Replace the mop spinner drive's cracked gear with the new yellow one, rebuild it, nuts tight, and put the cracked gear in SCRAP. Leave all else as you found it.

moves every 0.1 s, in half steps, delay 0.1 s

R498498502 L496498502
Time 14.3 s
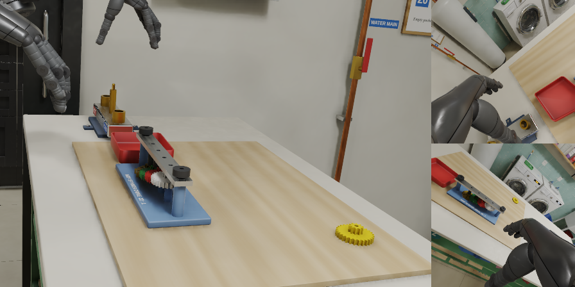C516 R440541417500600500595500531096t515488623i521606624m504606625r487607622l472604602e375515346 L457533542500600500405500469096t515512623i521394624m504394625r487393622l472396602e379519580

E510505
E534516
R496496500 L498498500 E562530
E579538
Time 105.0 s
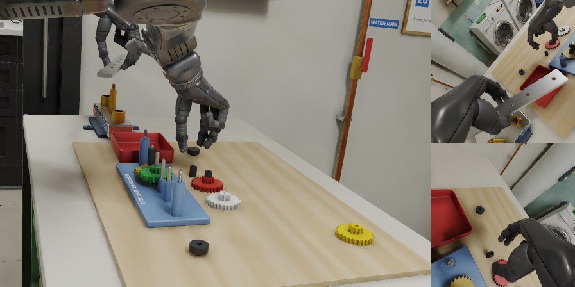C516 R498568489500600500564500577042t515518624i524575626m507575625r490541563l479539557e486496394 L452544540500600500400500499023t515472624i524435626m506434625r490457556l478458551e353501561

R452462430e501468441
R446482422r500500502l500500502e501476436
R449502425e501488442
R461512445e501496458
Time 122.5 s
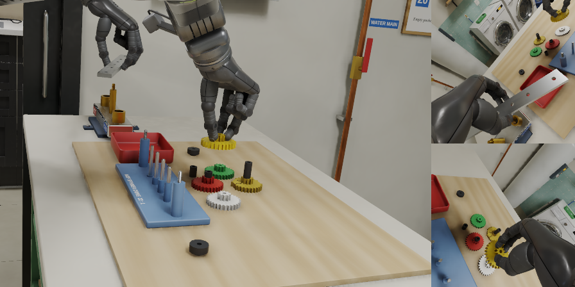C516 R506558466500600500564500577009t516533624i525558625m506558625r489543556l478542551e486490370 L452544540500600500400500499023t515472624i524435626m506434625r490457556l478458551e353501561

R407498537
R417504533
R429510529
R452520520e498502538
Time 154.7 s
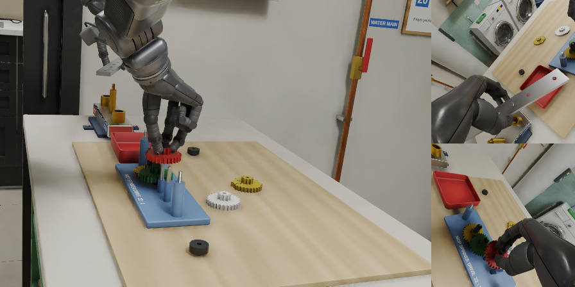C516 R487564460501600501561498579009t515533624i525556626m506558625r490543556l478542551e485489366 L452544540500600500400500499023t516473625i525436625m506435625r490457556l478458551e353501561

hold
R499502497
hold
hold
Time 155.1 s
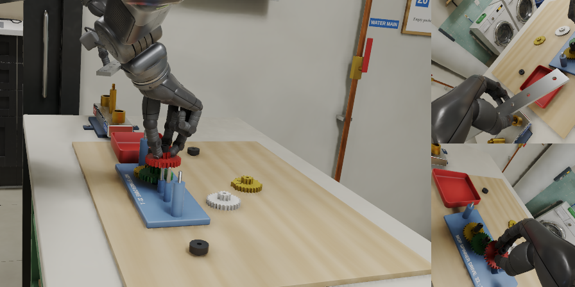C516 R487566460501600501562498579009t515533624i525556626m506558625r490543556l478542551e485490366 L452544540500600500400500499023t516473625i525436625m506435625r490457556l478458551e353501561

hold
R499508497
R499518497
R499526497
R499526497e503510508
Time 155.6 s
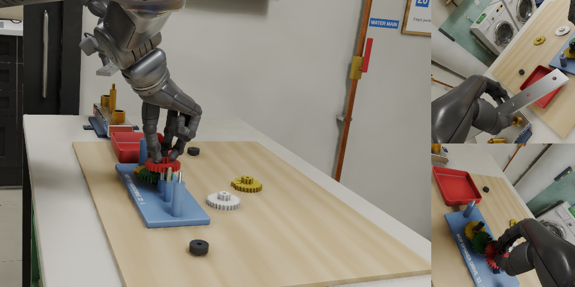C516 R487568460501600501562498579009t515533624i525556626m506558625r490543556l478542551e486492366 L452544540500600500400500499023t516473625i525436625m506435625r490457556l478458551e353501561

R499522497e503512510
R499516497e503510503
R499508497
hold
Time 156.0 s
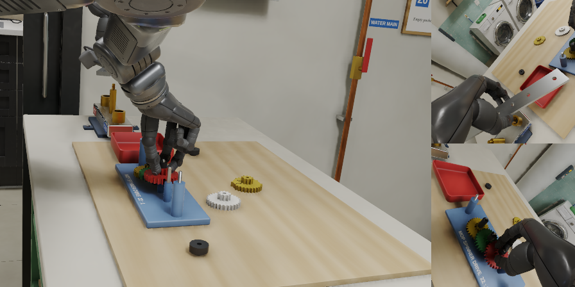C516 R487573460501600501562498579009t515533624i525556626m506558625r490543556l478542551e487494367 L452544540500600500400500499023t516473625i525436625m506435625r490457556l478458551e353501561

hold
hold
Rt502509498i498493498m500496499
Rt501503499i499498499m500499499
Rt500499500i500501500m500501500
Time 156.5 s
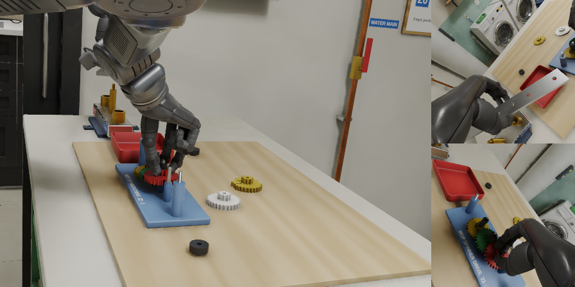C516 R487573460501600501562498579010t515532624i525556626m506558625r490543556l478542551e487495368 L452544540500600500400500499023t516473625i525436625m506435625r490457556l478458551e353501561

Rt500499500i500501500 Lt503478493i497512496
Rt500498500i500502500m500502500
R499496497t500498500i500502500m500503500
R499480497500498500500t500495500i500507500m500507500r500499501l500499501
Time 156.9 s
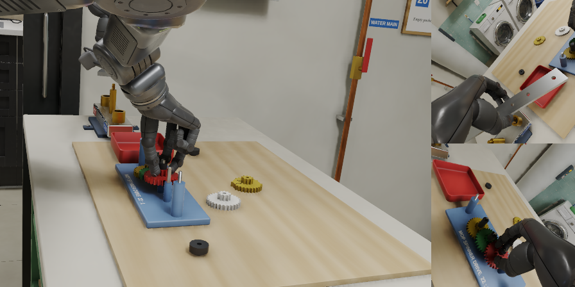C516 R487573460501600501562498579014t514530624i525558626m506560625r490543556l478542551e487495368 L452544540500600500400500499023t516473624i524436625m506435625r490457556l478458551e353501561

R503458497t500490500i499514499m500511500r500500503l500500503
R520438499500500500500t501488500i499516499m500513500r500498506l501498505
R541432499500502500500t501492500i499511499r500499503l501499503
R571452499i500505500r501497504l501498504e490470492
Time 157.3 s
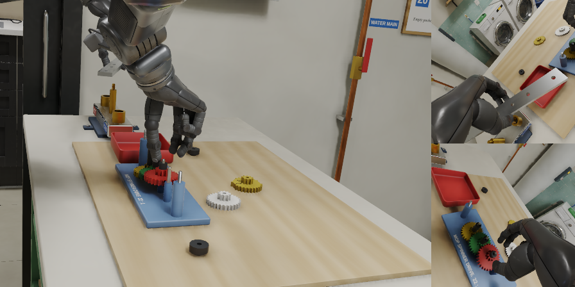C516 R490564460501600501561498579038t515520624i524573625m506573625r490542560l478540555e485490366 L452544540500600500400500499023t516473624i524436625m506435625r490457556l478458551e353501561

R594480500499504502500r500498504
R601510500l501499503
R590530500499504502500r500500502l500500502
R558544499r500501501
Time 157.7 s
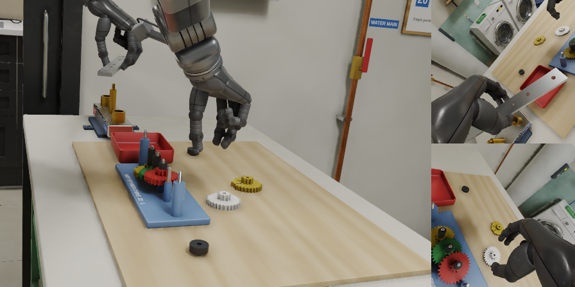C516 R508562460500600500563500578043t515518624i524576625m506575625r490539565l479539558e485488365 L452544540500600500400500499023t516473624i524436625m506435625r490457556l478458551e353501561

R527542497r500501501
R505526498
hold
hold
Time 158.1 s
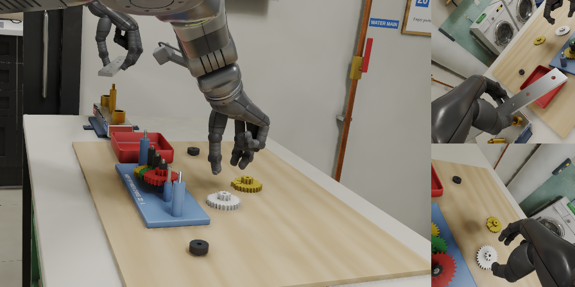C516 R514569460500600500564500577043t515518624i524576625m506576625r490540566l478539559e486494367 L452544540500600500400500499023t516473624i524436625m506435625r490457556l478458551e352501561

hold
hold
R499514497t500505500i500495500m500495500e502504507
R499530497e503508510
R499546497i500495500m500495500
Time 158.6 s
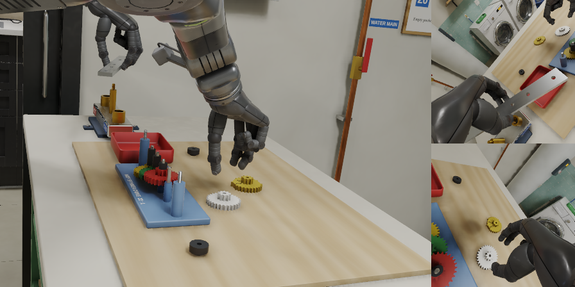C516 R514570460500600500564500577041t515519624i524575625m506575625r490540566l478539559e487494368 L452544540500600500400500499023t516473624i524436625m506435625r490457556l478458551e353501561

R499550497t500504500i500495500m500495500
R499542497i500495500m500495500
R499526497t500504500i500495500m500495500
R499512497t500504500i500495500m500495500 Lt501478493
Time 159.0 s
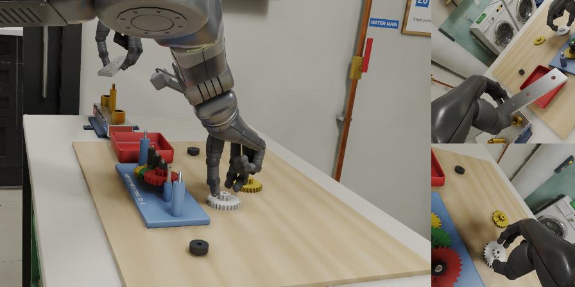C516 R514580460500600500564500577029t515524624i524568625m506568625r490540566l478539559e488499369 L452544540500600500400500499023t516473624i524436625m506435625r490457556l478458551e353501561

Rt500504500i500495500m500495500
Rt500504500i500495500m500495500
Rt500504500i500495500m500495500
Rt499504500i500495500m500495500
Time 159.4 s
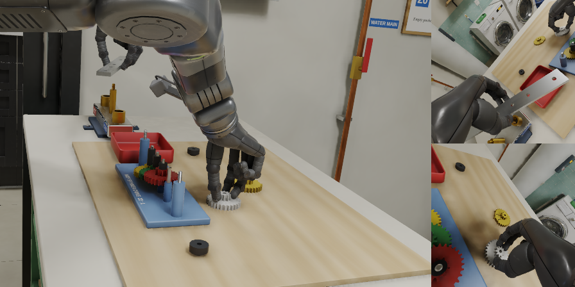C516 R514582460500600500564500577018t516528624i524562625m506562625r490540566l478539559e488500370 L452544540500600500400500499022t515473624i524436625m506435625r490457556l478458551e352501561

Rt499504500i500495500m500495500
Rt500502500i499498500m500497500
Rt501506499i499497499m500498499
Rt502512496i498495498m500496497r500500497l501500498
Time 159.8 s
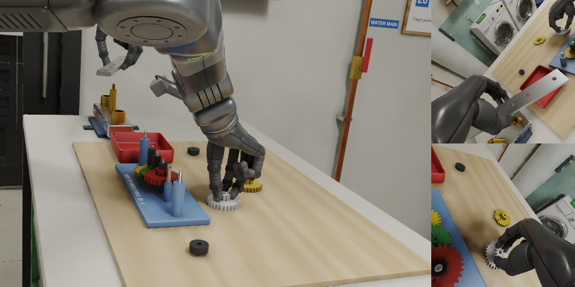C516 R514581460500600500564500577012t515530625i524557626m506557626r490540566l478539559e488500370 L452544540500600500400500499022t515473624i524436625m506435625r490457556l478458551e353501561

Rt502517494i499493497m500494496
Rr500500497l501501497
R499488497t501516495i498491497m499492497r500500497
R499470497i498491497l501500498
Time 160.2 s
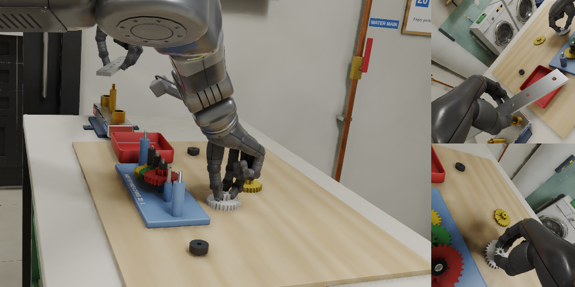C516 R514582460500600500564500577009t516533624i524558625m507558625r490540563l479539557e488500370 L452544540500600500400500499022t515473624i524436625m506435625r490457556l478458551e353501561

R498448499t501515496r500500497l500500498
R497428497e491454490
R488418493t501515495r500501497l500500498
R475414486
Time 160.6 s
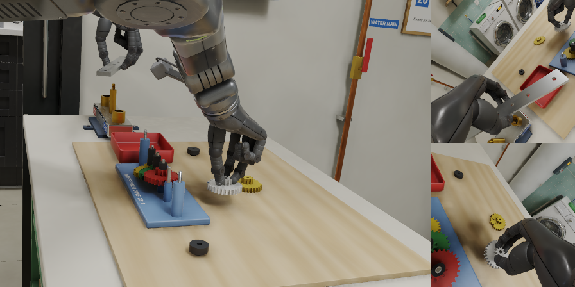C516 R513573460500600500564500577009t515533624i524557625m506557625r490540560l479540555e487495368 L452544540500600500400500499022t515473624i524436625m506435625r490457556l478458551e352501561

R453432478500498500500r500501498l500501498
R430454469500496500500e484466464
R417480464e486476465
R417498464500496500500r499501499l500501499e489490468
